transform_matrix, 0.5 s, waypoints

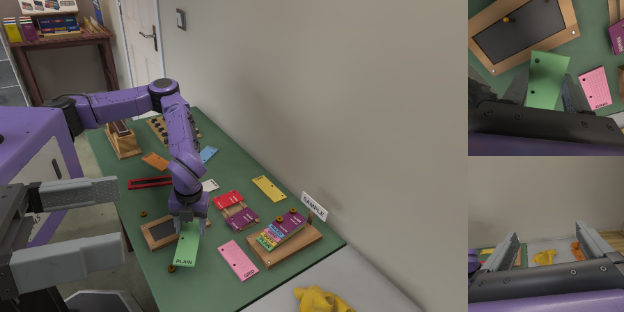R 427 -296 489, 93 36 -7, 36 -91 20, 94. L 444 49 66, 0 0 -100, 100 -5 0, 53. Base. Camera 541 -493 708, 1 81 -59, 100 1 4
right matrix: -0.008 0.362 0.932 0.427 0.214 -0.910 0.355 -0.296 0.977 0.203 -0.070 0.489; gripper: 0.094
left matrix: 0.055 0.998 0.001 0.444 0.998 -0.055 0.001 0.049 0.001 0.001 -1.000 0.066; gripper: 0.053
base: 0.000 0.000 0.000

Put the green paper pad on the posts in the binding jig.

right matrix: -0.008 0.362 0.932 0.427 0.215 -0.910 0.355 -0.296 0.977 0.203 -0.070 0.489
left matrix: 0.625 0.781 0.002 0.427 0.781 -0.625 0.001 0.097 0.002 0.001 -1.000 0.077; gripper: 0.051
